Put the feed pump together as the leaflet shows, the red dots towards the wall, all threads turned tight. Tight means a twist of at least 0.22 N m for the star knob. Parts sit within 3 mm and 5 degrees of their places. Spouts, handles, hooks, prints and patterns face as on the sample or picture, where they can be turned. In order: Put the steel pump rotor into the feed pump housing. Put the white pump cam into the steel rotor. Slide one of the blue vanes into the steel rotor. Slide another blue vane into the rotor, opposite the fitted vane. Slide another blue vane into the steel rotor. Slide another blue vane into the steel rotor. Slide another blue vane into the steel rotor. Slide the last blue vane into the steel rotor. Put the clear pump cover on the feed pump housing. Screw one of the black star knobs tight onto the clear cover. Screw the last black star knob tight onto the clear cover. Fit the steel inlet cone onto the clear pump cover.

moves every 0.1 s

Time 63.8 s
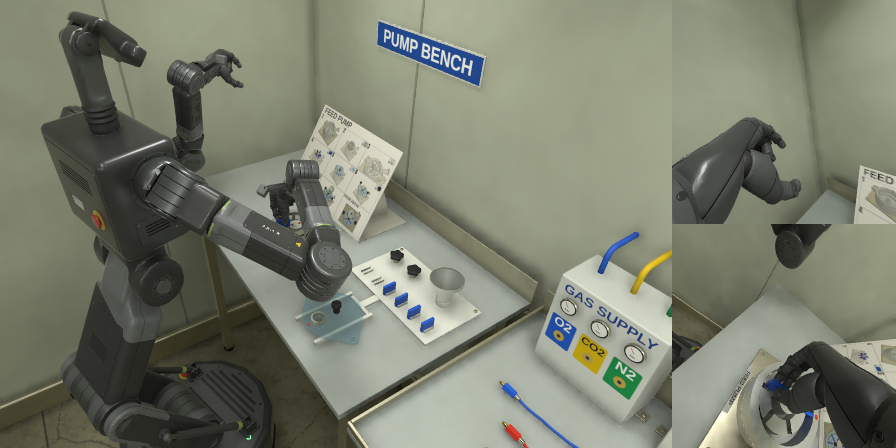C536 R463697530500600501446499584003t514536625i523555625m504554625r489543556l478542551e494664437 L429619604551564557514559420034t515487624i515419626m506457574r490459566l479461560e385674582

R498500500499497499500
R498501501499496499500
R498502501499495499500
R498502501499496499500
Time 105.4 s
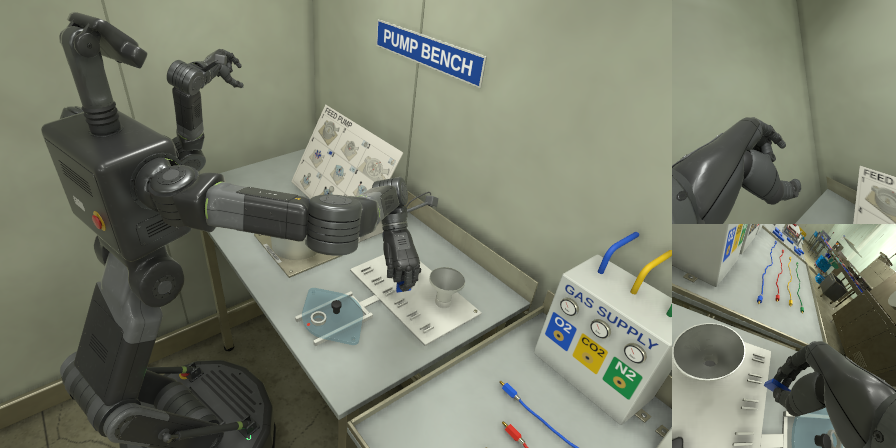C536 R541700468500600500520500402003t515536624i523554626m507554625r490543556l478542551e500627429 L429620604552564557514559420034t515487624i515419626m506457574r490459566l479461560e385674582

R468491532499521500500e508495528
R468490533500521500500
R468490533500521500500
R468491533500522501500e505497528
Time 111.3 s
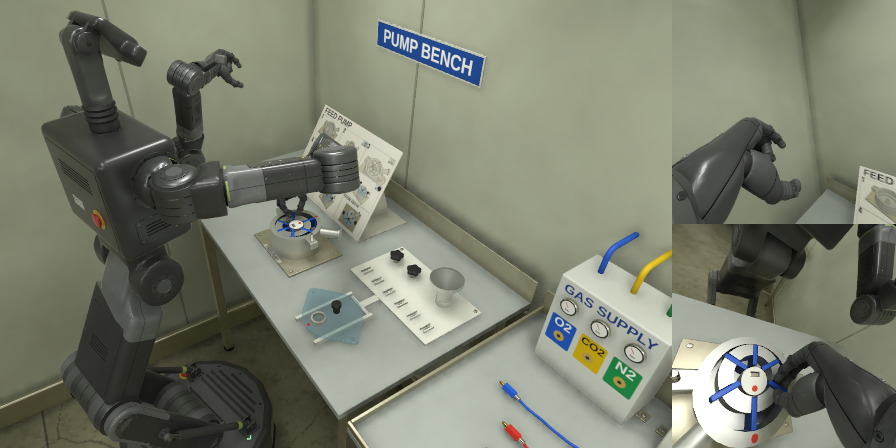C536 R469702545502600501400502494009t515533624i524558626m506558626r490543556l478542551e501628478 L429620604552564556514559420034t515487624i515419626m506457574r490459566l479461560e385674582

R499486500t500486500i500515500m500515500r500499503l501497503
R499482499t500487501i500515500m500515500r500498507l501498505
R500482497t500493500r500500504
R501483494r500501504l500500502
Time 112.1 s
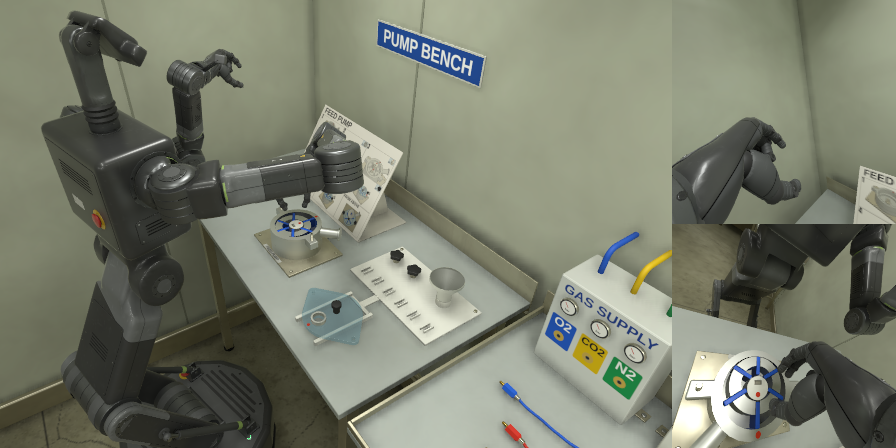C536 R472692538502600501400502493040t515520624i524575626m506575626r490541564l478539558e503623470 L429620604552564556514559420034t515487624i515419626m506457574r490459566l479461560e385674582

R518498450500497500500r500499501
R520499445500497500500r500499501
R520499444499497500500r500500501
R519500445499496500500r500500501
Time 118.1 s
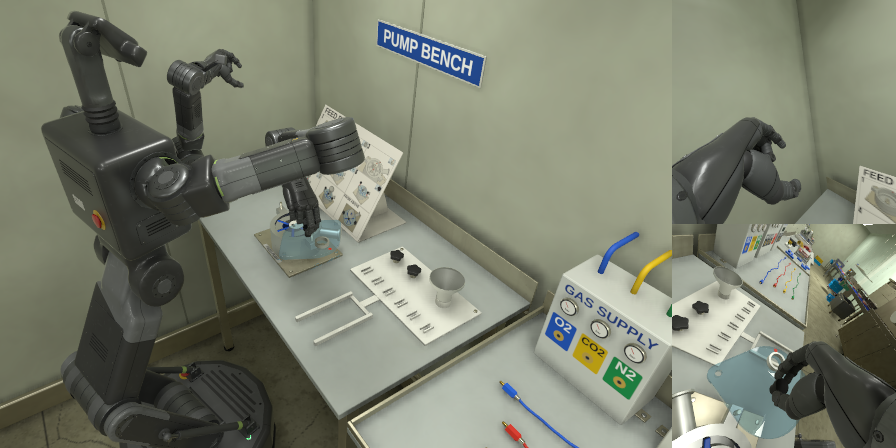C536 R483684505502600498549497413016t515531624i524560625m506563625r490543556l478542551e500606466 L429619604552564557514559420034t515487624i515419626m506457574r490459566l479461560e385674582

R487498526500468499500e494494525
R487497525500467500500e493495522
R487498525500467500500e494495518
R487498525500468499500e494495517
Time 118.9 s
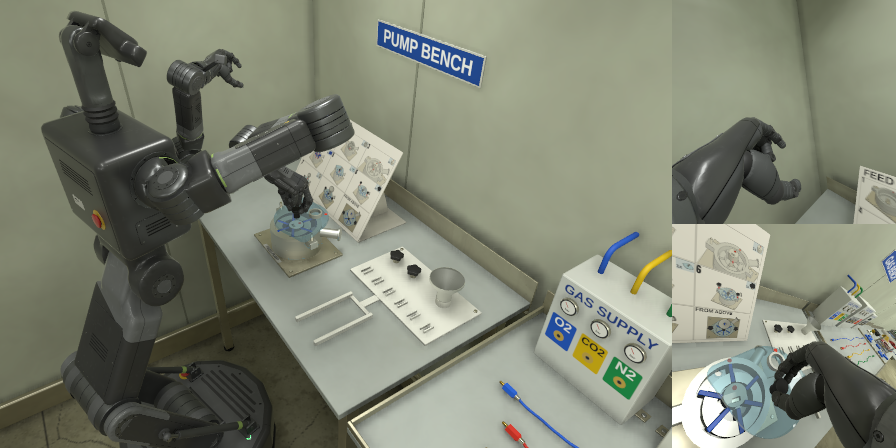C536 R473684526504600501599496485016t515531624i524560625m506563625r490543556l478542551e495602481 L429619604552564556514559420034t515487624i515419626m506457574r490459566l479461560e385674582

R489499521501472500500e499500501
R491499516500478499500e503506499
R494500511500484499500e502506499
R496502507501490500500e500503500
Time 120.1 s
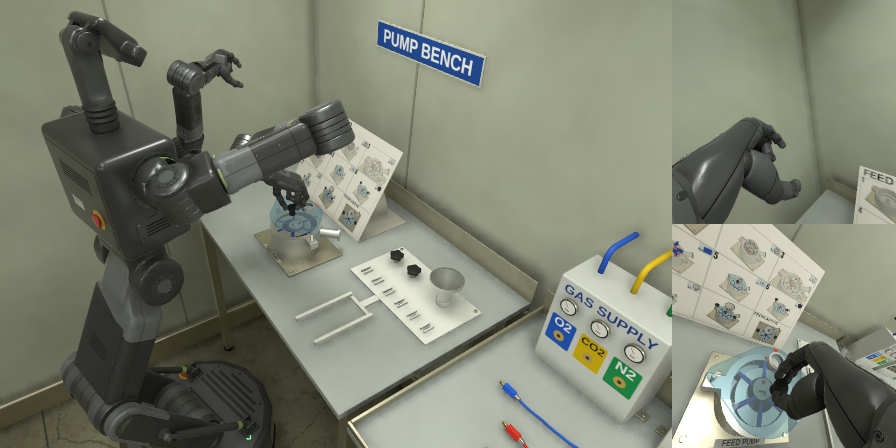C536 R469689534504600503597496522016t515531624i524560625m506563625r490543556l478542551e496606482 L429620604552564556514559420034t515487624i515419626m506457574r490459566l479461560e385674582

hold
Rt504529488i496484494
hold
hold
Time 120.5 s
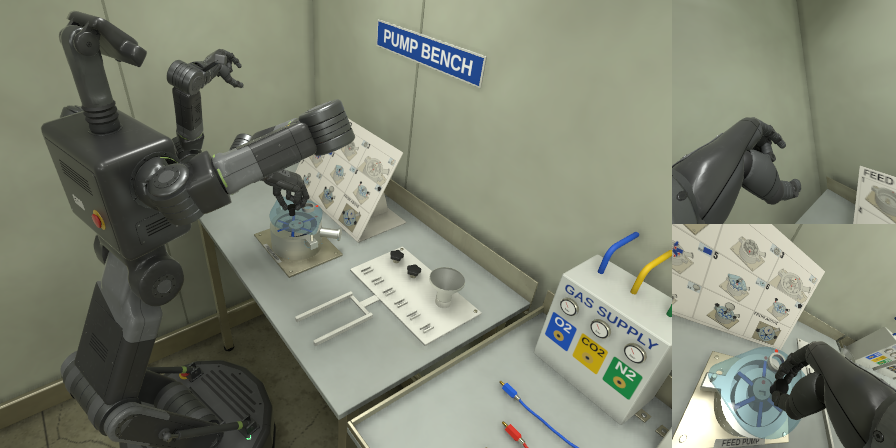C536 R469689534504600503597496522016t515531624i523561626m506563625r490543556l478542551e496606482 L429620604552564556514559420034t515487624i515419626m506457574r490459566l479461560e385674582

hold
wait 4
R498499500501499500500
R497500501502498500500
R497502501502498501500
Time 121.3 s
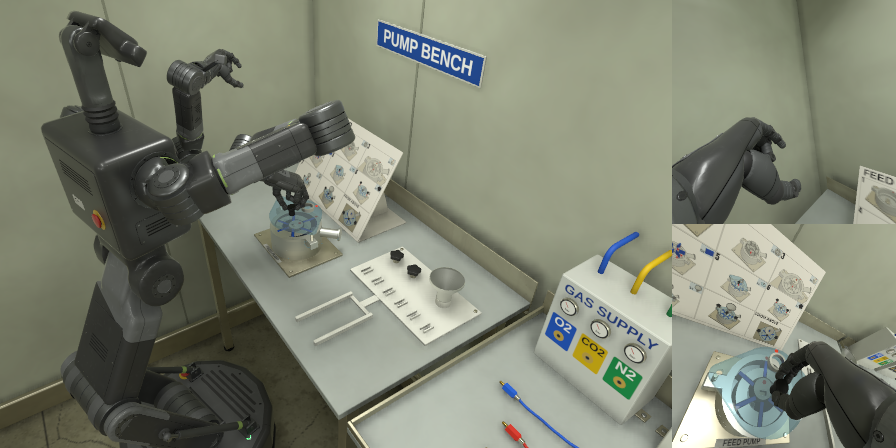C536 R469689534504600504597495523016t515531624i523561626m506563625r490543556l478542551e496606482 L429620604552564556514559420034t515487624i515419626m506457574r490459566l479461560e385674582

R498503501
R499504500
R499504500
R499504500
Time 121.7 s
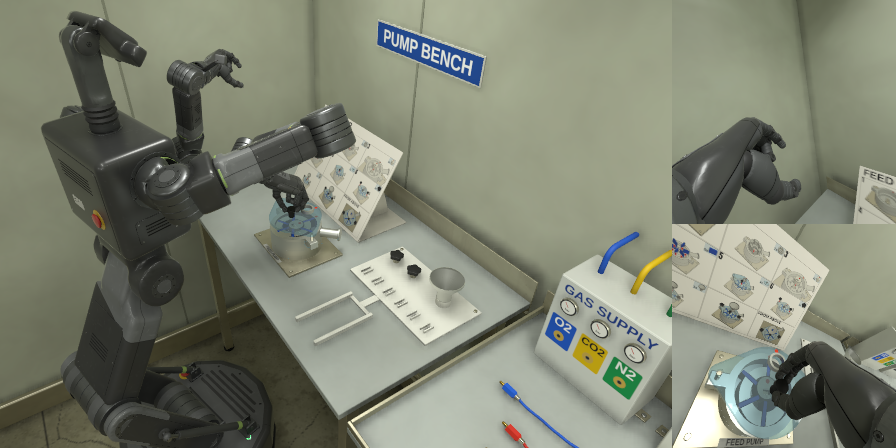C536 R469691535503600505597496524016t515531624i523561626m506563625r490543556l478542551e496607482 L429620604552564556514559420034t515487624i515419626m506457574r490459566l479461560e385674582

R499504500
R499504499
R499504499
R499504499
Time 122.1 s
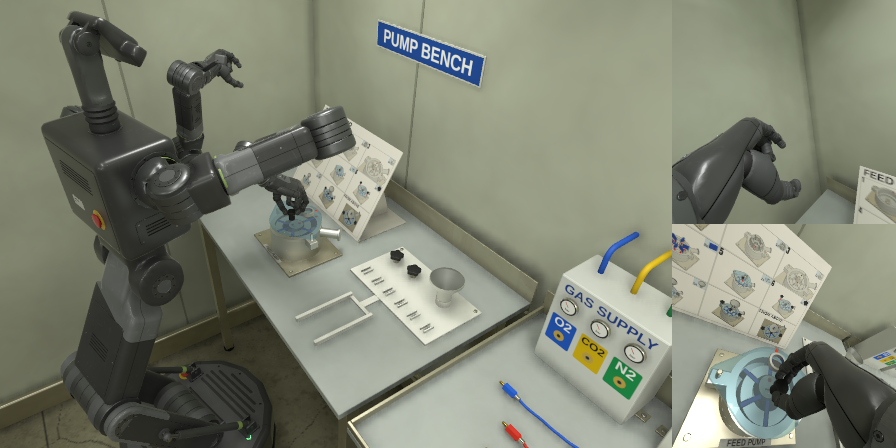C536 R469693534503600505597496524016t515531624i523561626m506563625r490543556l478542551e496609483 L429620604552564556514559420034t515487624i515419626m506457574r490459566l479461560e385674582

R498504500
R498504500
R499503500
R499502499t503529488
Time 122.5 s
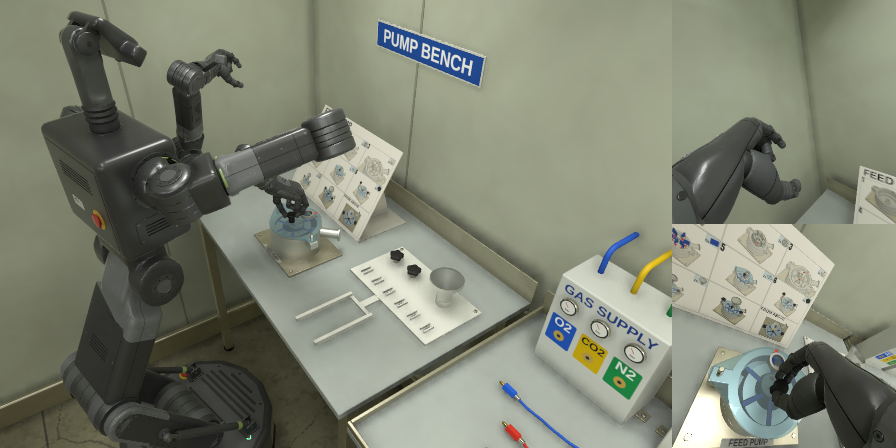C536 R469696535503600505597496524016t515531624i523561626m506563625r490543556l478542551e496611484 L429620604552564556514559420034t515487624i515419626m506457574r490459566l479461560e385674582

R499500499
hold
hold
hold
R499498500
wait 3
R499499500t501515495i499491497m500493497
Rt499500500i500499500m500499500
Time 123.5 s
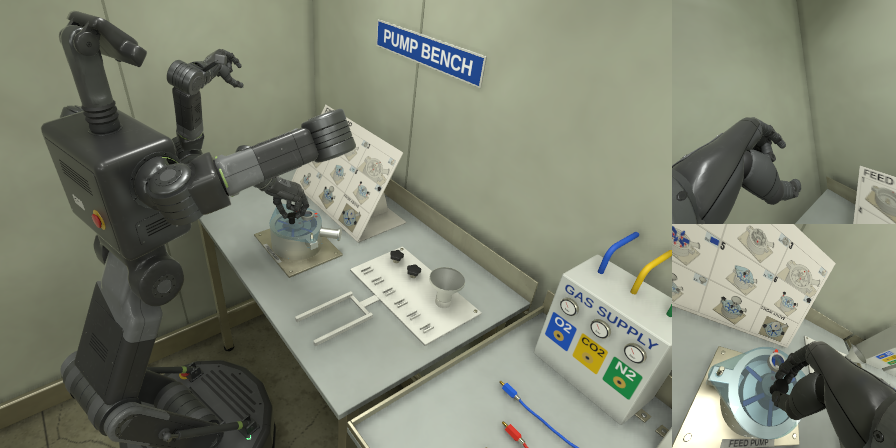C536 R469696535503600505597496524017t515530624i523561626m506563625r490543556l478542551e497611484 L429620604552564556514559420034t515487624i515419626m506457574r490459566l479461560e385674582

Rt500499500i500501500m500501500
Rt500499500i500502500m500502500
R499499499t500499500i499502500m500502500
Rt500498500i499503500m500503500
Rt500492500i500509500m500508500r500498504l500499503
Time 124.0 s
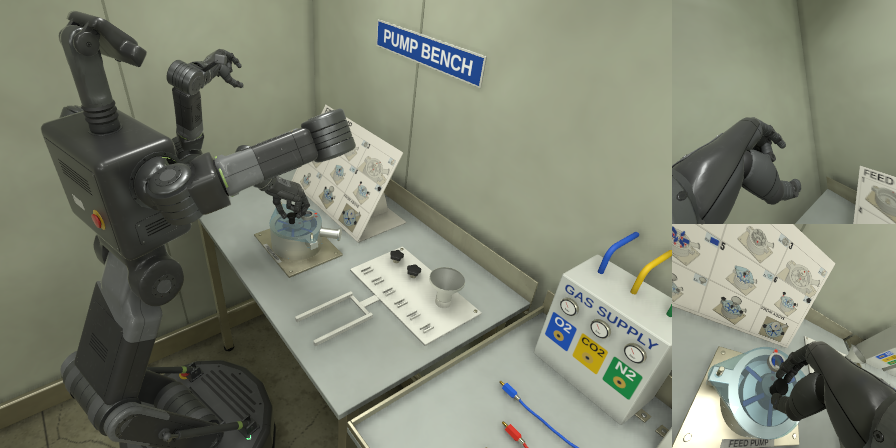C536 R469696535503600505597496524024t515527624i522565626m506567625r490543556l478542551e497611484 L429620604552564556514559420034t515487624i515419626m506457574r490459566l479461560e385674582

Rt500488500i501514500m500513500
Rt500487500i501514500m500513500r500498507l501498506
Rm500508500r500500504
Rr500500504l500500503
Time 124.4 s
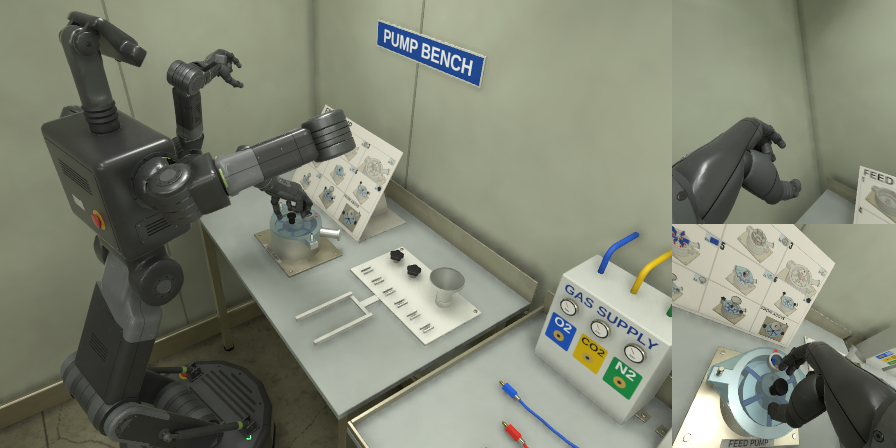C536 R469696535503600505597496524051t515514624i523580626m506580625r490541562l479539557e497611484 L429620604552564556514559420034t515487624i515419626m506457574r490459566l479461560e385674582

Rr500500502l500500502
Rr500500502l500500502
Rr500500502
hold
Rr500499501
Rr500499501
hold
R499496500
R499489500
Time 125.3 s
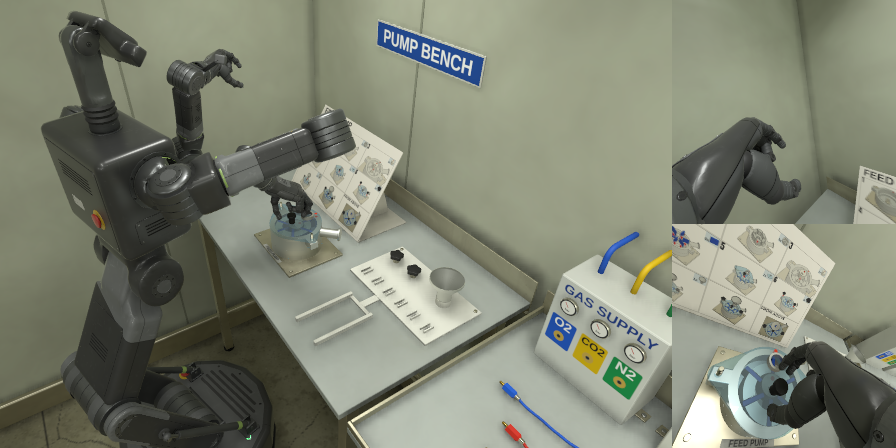C536 R469696535503600505597496524053t515513624i523580626m506581625r490540566l478540559e497611484 L429620604552564556514559420034t515487624i515419626m506457574r490459566l479461560e385674582

R500484499
R501483498
R506485497
R513487496500502500500
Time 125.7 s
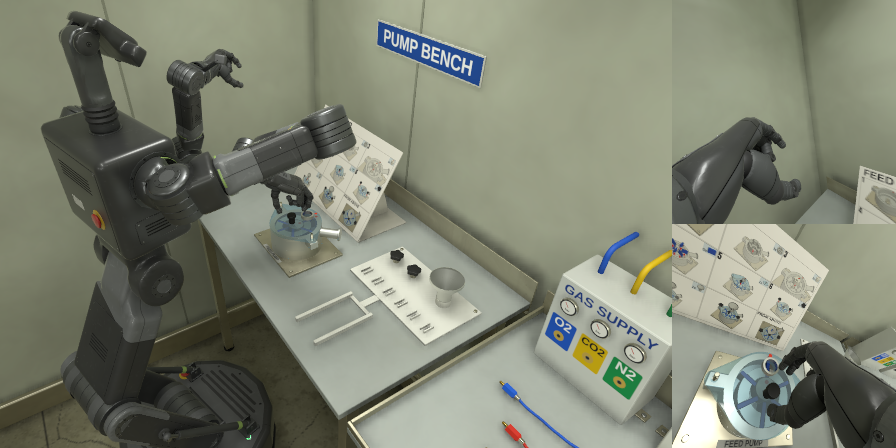C536 R470690534503600505597496524053t515513624i523580626m506581625r490540566l478540559e497607481 L429620604552564556514559420034t515487624i515419626m506457574r490459566l479461560e385674582

R525491493500503500500
R537496490500504500500
R546500487499505501500
R551503486499506501500e510514455
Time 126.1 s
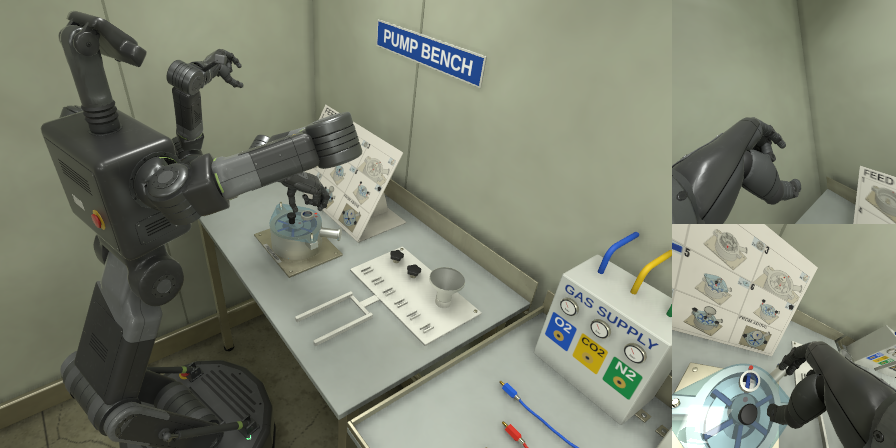C536 R483688531502600504598497519053t515513624i523580626m506581625r490540566l478540559e500607467 L429620604552564556514559420034t515487624i515419626m506457574r490459566l479461560e385674582

R554506486499506500500e508517458
R554508486499506500500e506521462
R553510486499506500500e504521467
R552513486499506500500
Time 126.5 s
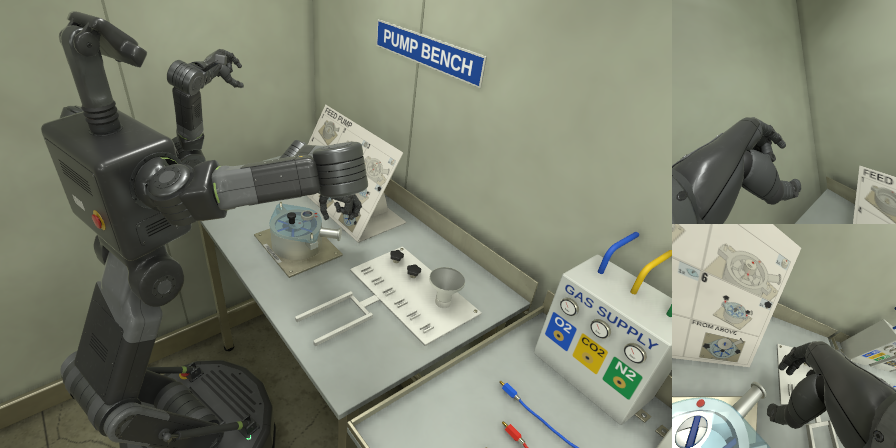C536 R505692525501600502599498511053t515513624i523580626m506581625r490540566l478540559e503615452 L429619604552564556514559420034t515487624i515419626m506457574r490459566l479461560e385674582

R551517486499506500500
R550520486500506500500
R549521487500506500500
R548523487500506500500e501518493
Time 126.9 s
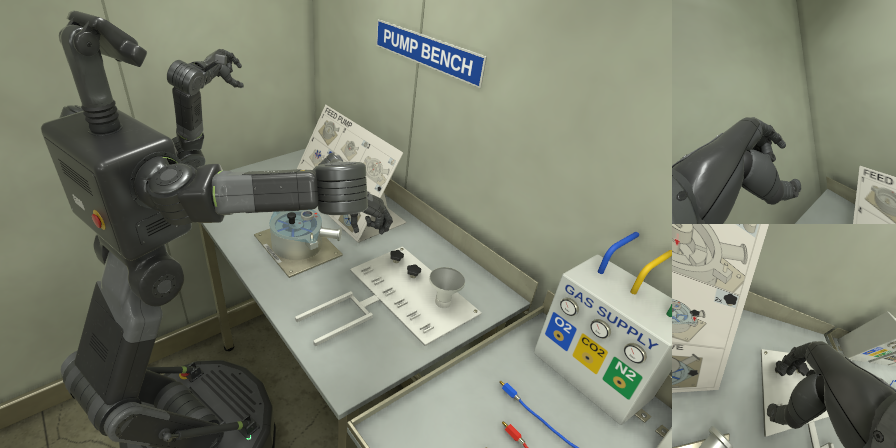C536 R526700520501600501600499503053t515513624i523580626m506581625r490540566l478540559e503620446 L429620604552564556514559420034t515487624i515419626m506457574r490459566l479461560e385674582

R544524488499506500500e501518498
R539525489499505500500 Le500500501
R528522493
R515518497500502499500
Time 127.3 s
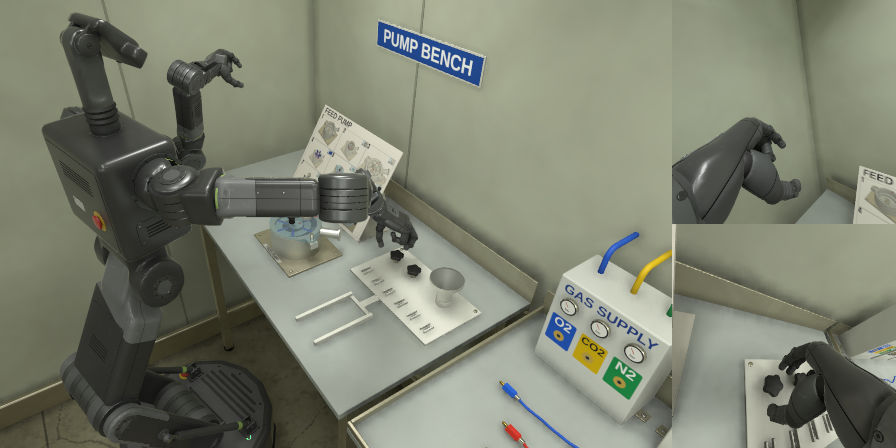C536 R543710516500600500600500496053t515513624i523580626m506581625r490540566l478540559e504625447 L429619604552564557514559420034t515487624i515419626m506457574r490459566l479461560e385674582

R503515499
R499506500
hold
hold
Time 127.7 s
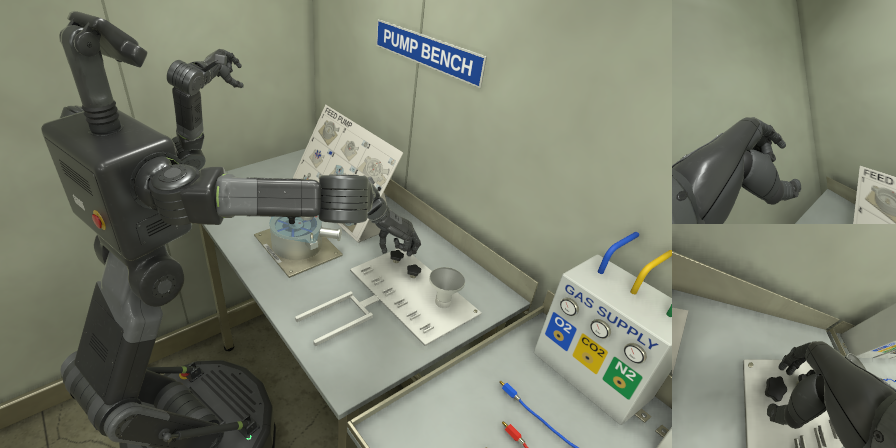C536 R544714515500600500600500495053t515513624i523580626m506581625r490540566l478540559e504627449 L429619604552564557514559420034t515487624i515419626m506457574r490459566l479461560e385674582

hold
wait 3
R498502500t500505500i500495500m500495500
R498506499500501500500
R499508499t500505500i500495500m500495500
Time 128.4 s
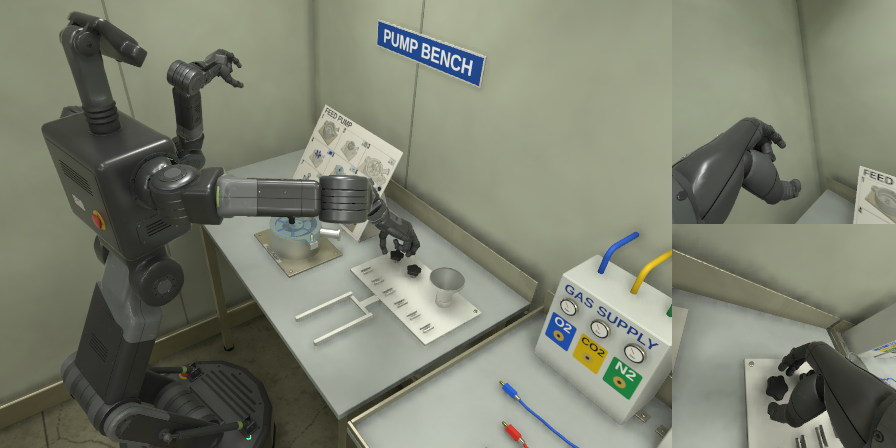C536 R544715515500600500600500495046t515516624i523577626m506577625r490540566l478540559e504628449 L429619604552564557514559420034t515487624i515419626m506457574r490459566l479461560e385674582

R499506500t500504500i500494500m500495500
R499502500500500500500t500504500i500493500m500495500
Rt500504500i500493500m500495500
Rt500504500i500493500m500495500
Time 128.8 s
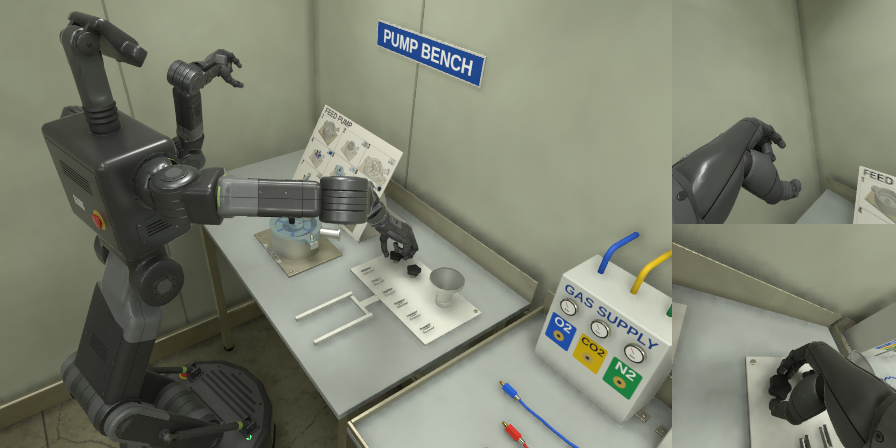C536 R544717515500600500600500495035t515520624i523570626m506571625r490540566l478540559e504629450 L429620604552564556514559420034t515487624i515419626m506457574r490459566l479461560e385674582

Rt500504500i500493499m500495500
Rt500505500i500498499m500499500
Rt500505500i500500499
Rt500503499i500496499m500497499
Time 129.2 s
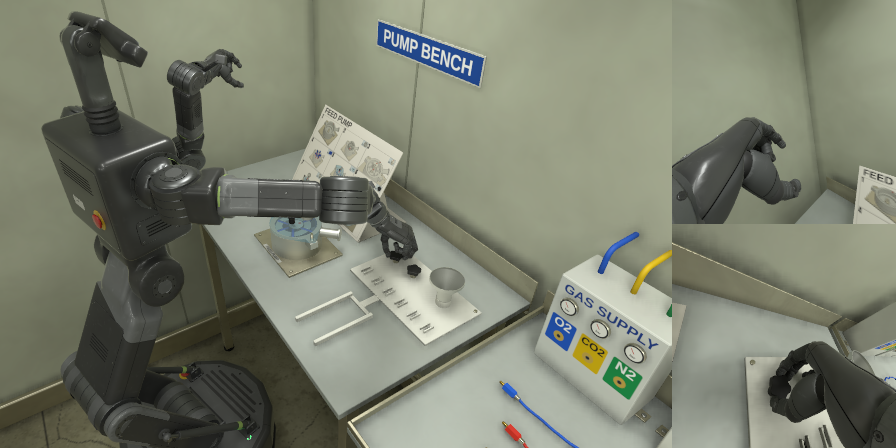C536 R544717515500600500600500495029t515524625i524568626m506569626r490540566l478540559e504629450 L429620604552564557514559420034t515487624i515419626m506457574r490459566l479461560e385674582

Rt501511497i499491498m500492497r500500498l501500499
Rt502518495i498487497m500488496r500500497l501500497
Rt501515496i498490498m500491497
Rr500500497
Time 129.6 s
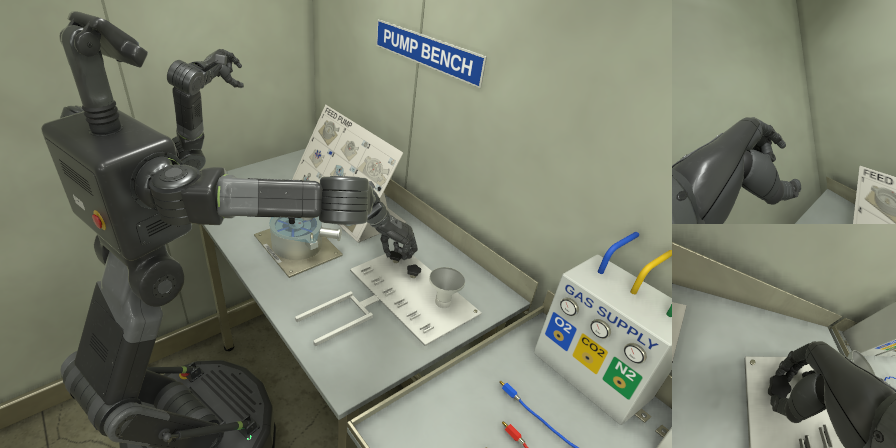C536 R544717515500600500600500494025t515525624i524565625m506567625r490540564l479540557e504629450 L429620604552564557514559420034t515487624i515419626m506457574r490459566l479461560e385674582

R498497500r500500497l500500498
R498492500l500500498
R498486500t501516496i498490497m500491497r500500497l500501498
R497481500t502518495i498489497m500490497r500500497l500501498
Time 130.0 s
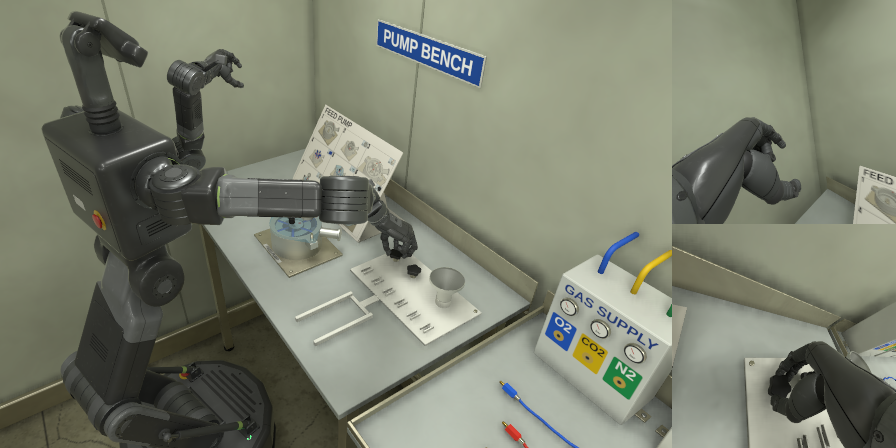C536 R544715515500600500600500495025t515526624i524565626m506567625r490540561l479540554e504628449 L429620604552564556514559420034t515487624i515419626m506457574r490459566l479461560e385674582

R494480500500501500500t501514496i499491497m500492497l500501498
R485479500500503500500r500501498l500501498
R476476500500506500500t501515496r500501498l500501498
R465472499500509500500m500493498
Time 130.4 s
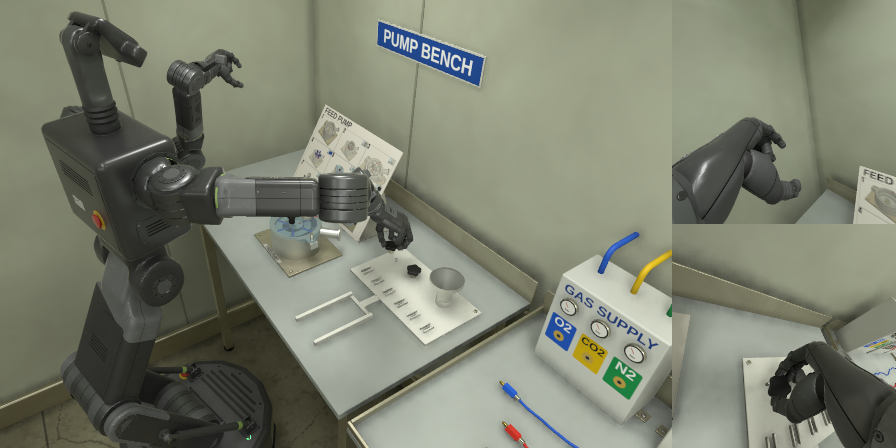C536 R539707515500600500600500491025t515525624i525564625m506567625r490541558l478541552e504625446 L429619604552564557514559420034t515487624i515419626m506457574r490459566l479461560e385674582

R457469499500511500500t502518495m500492497r499501499
R450470499500512500500t502520494i498490497m500491497
R447473499499513500500t503522493i498489496m500490496r500502499
R445475499499514500500t503522494
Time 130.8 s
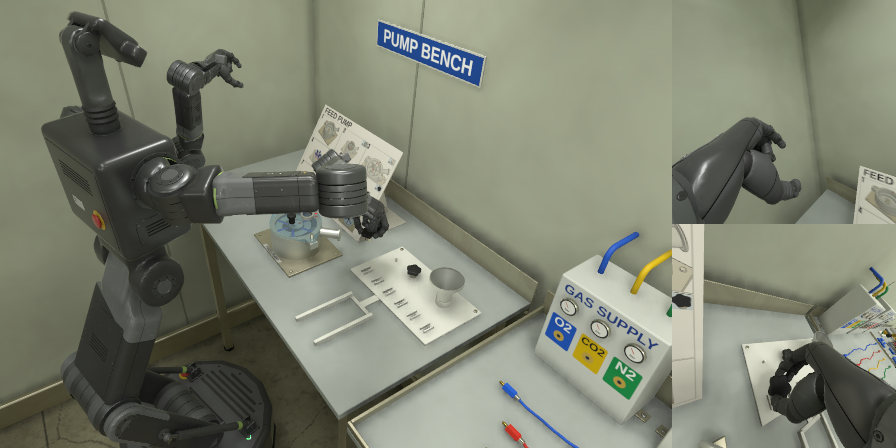C536 R521696515501600501597500475024t515526624i525564625m506567625r490542556l478542551e503621447 L429619604552564557514559420034t515487624i515419626m506457574r490459566l479461560e385674582

R444478499499514501500
R443482499500514501500i497489497
R443485499500514501500
R447489499500513500500e497485533
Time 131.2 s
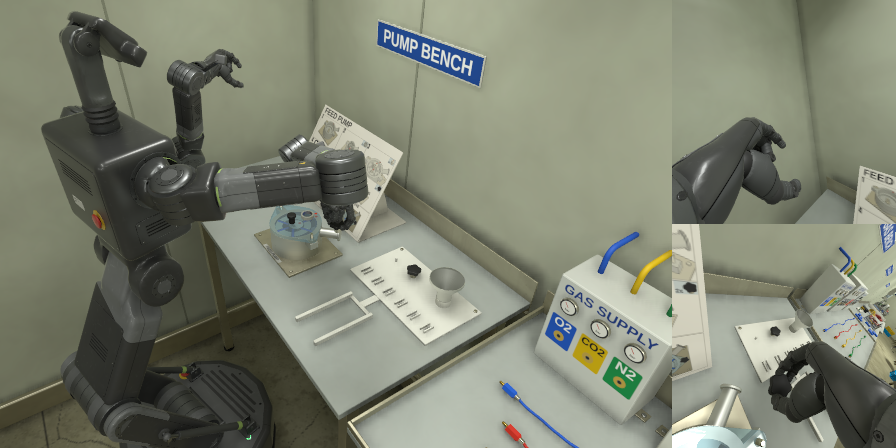C536 R499689514500600501590500457023t515527624i525565625m505566624r490543556l478542551e503618455 L429620604552564557514559420034t515487624i515419626m506457574r490459566l479461560e385674582

R455492499499511500500t502520494i497486496e495480534
R467497499499508500500e494480528
R479501500499506501500e496490519
R488505500t502516495i498488496m501493497e498497511
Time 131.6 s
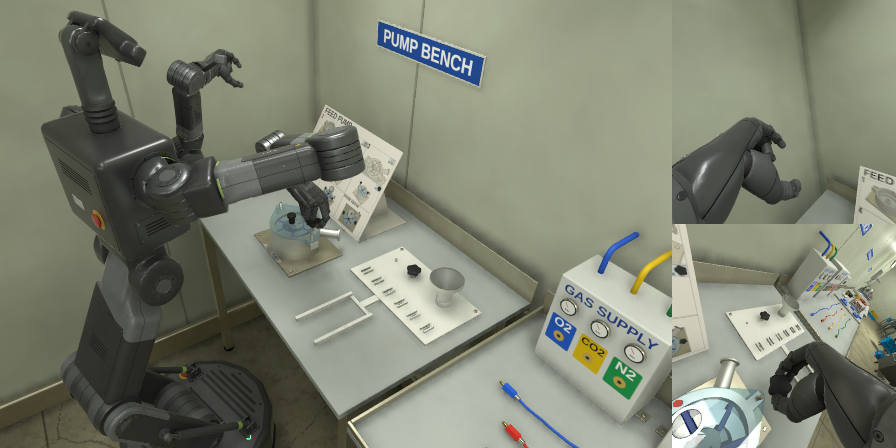C536 R485687514501600500584499446023t515527624i524565626m505566624r490543556l478542551e501611466 L429620604552564556514559420034t515487624i515419626m506457574r490459566l479461560e385674582

R494506500t502513497i498490497m501494499
R498508499r499501500
R499507499i498492497m500494498
R499504500
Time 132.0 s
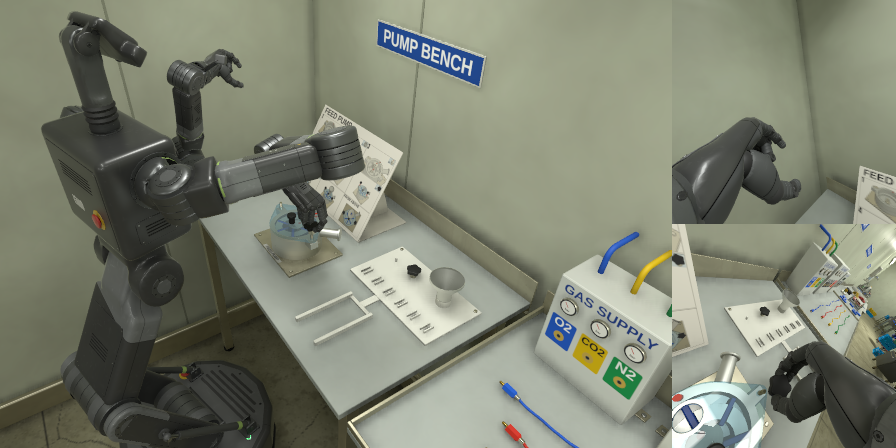C536 R484691513500600500584500445024t514526624i525564625m506566625r490543556l478542551e501613468 L429620604552564557514559420034t515487624i515419626m506457574r490459566l479461560e385674582

hold
hold
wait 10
R498499500501500500500
R499500502
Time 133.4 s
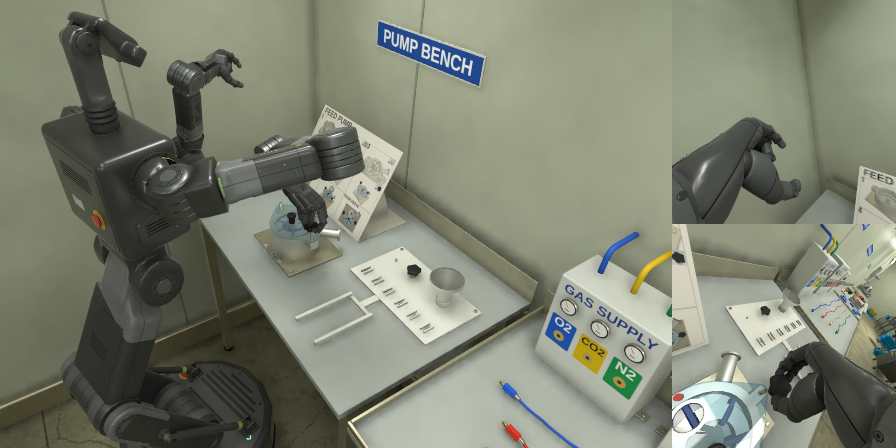C536 R484691514500600500584500445024t515526624i525564625m505566625r490543556l478542551e501613468 L429620604552564556514559420034t515487624i515419626m506457574r490459566l479461560e385674582

R499501504
R499501505501500500500
R498501504
R499501503501500500500
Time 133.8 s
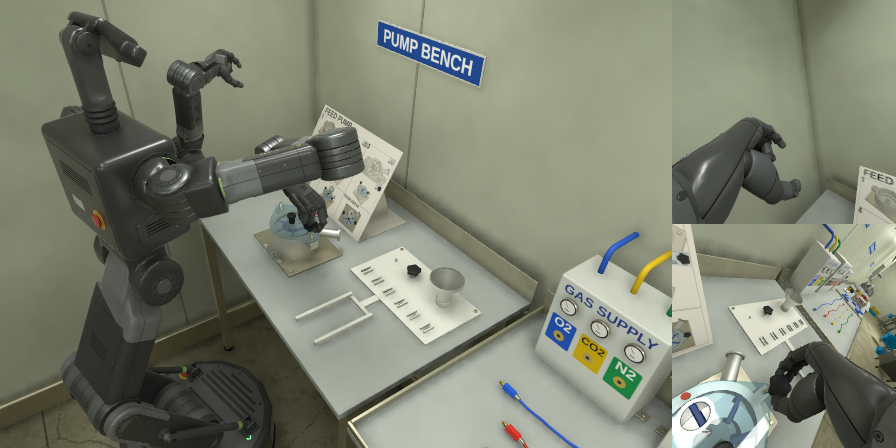C536 R484692515500600501584501445024t515526624i525564625m505566625r490543556l478542551e501614469 L429620604552564556514559420034t515487624i515419626m506457574r490459566l479461560e385674582

R499503502t501515496i498492498
R499504501
R498504500
R499504500
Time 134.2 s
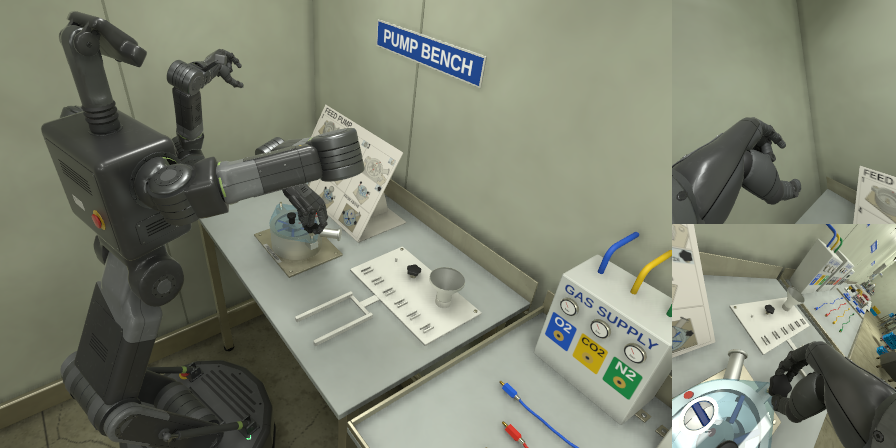C536 R484694516500600502584501445024t514527624i525565625m505566625r490543556l478542551e501615470 L429620604552564557514559420034t515487624i515419626m506457574r490459566l479461560e385674582

R499504500
R499503500
R498502499
hold
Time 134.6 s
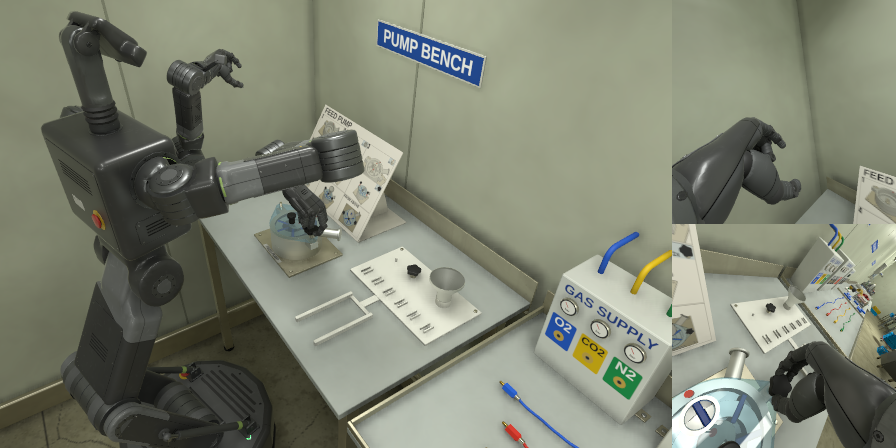C536 R484695516499600502584501445024t514527624i525565625m505566625r490543556l478542551e501616471 L429620604552564556514559420034t515487624i515419626m506457574r490459566l479461560e385674582

Rt502514496m501494498
Rt502516495i497490497m501493497
Rt503519495i497489497m501492497
Rt503521494i497488497m500491497
hold
Ri497488496
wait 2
Rt502500500i500506500m500505499l501500500
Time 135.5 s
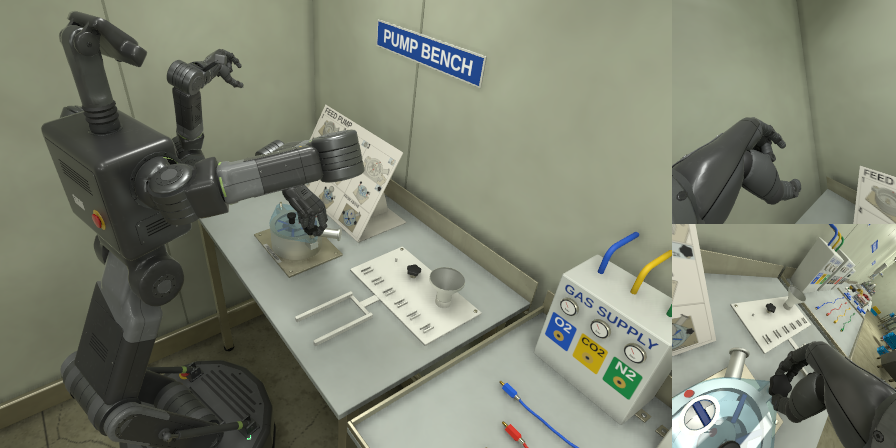C536 R484695516500600502584501445023t514527624i525564625m505566625r490543556l478542551e501616470 L429620604552564556514559420034t515487624i515419626m506457574r490459566l479461560e385674582

Rt503500500m501505499
Rt503500500i499506500
Ri499508500m502505499
R500499500i500509501m502506500
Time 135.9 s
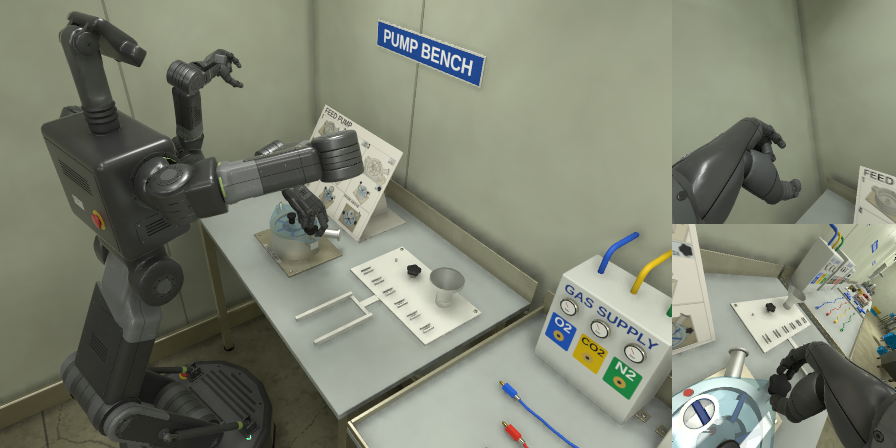C536 R484696516499600502584501446031t516526624i524572626m506571624r490543556l479542551e501616470 L429619604552564556514559420034t515487624i515419626m506457574r490459566l479461560e385674582

Ri501510501m500508501
Rt500502500i502507500m499509501
Rt499502500i502502500m499506501
Rt499502500
